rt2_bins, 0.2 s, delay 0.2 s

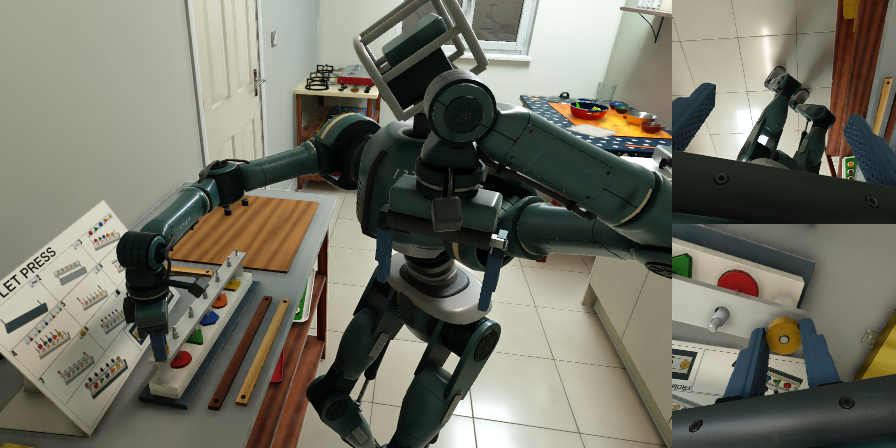R 577 -60 127, 0 0 -100, 27 96 0, 27. L 336 351 424, 0 0 -100, 50 -86 0, 110. Base. Camera 691 660 740, -51 -73 -47, -83 56 3

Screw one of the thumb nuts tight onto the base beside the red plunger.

0 128 128 128 128 128 44 203 128 128 128 128 128 128 0 128 128 128
